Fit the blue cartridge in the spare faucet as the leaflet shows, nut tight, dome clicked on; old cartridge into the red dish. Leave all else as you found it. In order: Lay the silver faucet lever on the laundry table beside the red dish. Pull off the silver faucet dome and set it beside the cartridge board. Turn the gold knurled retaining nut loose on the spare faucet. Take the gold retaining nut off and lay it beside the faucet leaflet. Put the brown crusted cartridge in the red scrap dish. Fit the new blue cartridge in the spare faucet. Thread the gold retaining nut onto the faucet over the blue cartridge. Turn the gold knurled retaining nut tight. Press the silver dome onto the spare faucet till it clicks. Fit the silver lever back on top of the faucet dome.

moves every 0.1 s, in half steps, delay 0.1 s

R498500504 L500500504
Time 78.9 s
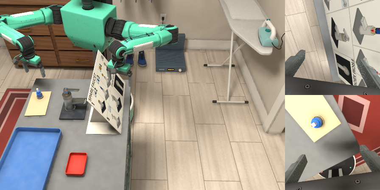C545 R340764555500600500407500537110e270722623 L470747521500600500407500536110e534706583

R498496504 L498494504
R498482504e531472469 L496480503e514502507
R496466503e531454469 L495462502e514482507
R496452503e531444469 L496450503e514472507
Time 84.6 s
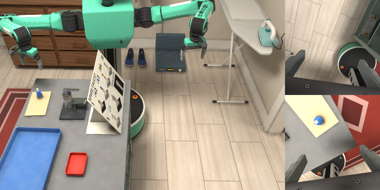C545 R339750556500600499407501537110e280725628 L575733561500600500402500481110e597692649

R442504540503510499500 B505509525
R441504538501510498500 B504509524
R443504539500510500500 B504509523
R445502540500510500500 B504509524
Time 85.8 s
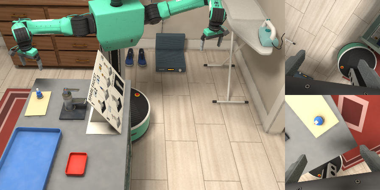C545 R339751555500600500407500537110e300736633 L605733588500600500408500462110e609692679

R461496539500506500500 B503505517
R461494543500506500500 B503506517
R463496538500506500500 B502507517
R467500531500506500500 B502507515
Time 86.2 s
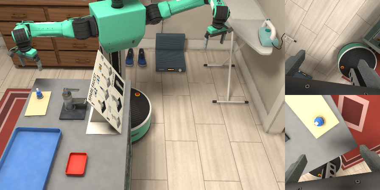C545 R338751555501600500407501537110e305738636 L611733596500600500409500458110e611695690

R467502522500506500500 B503506514
R464506518500506500500 B503505513
R466506519500506500500e501482507 B503505513
R471504519500504500500 B502504511
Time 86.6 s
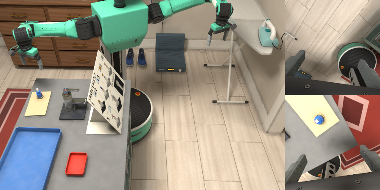C545 R339751556501600500407501537110e310738637 L617733602500600500411500454110e612694696

R473502518500504500500 B502504510
R475502514500504500500 B502504509
R478504513 B502503509
R481504511500502500500 B501502507
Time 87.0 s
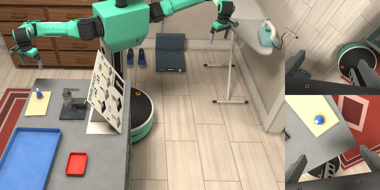C545 R339750556500600500407501537110e314738638 L621733608500600500413500451110e613694700

R482504509500502500500 B501502506
R482504509500502500500 B501502505
R488502507500502500500 B501502504
R492502503 B500501502
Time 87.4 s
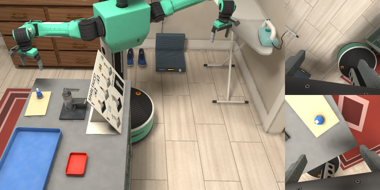C545 R339750556500600500407500537110e315738638 L622733610500600500414500450110e613694703

R493504501 B500501501
R493504501
hold
hold
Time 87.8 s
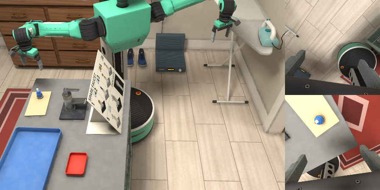C545 R339750556500600500407500537110e316738639 L622733611500600500414500449110e613694703

R515502487500512500460e489466468 L496500503
R537502471500526500460e484438461
R561500454500538500460e481406439
R576496442500544500460e483386418 Le503502490
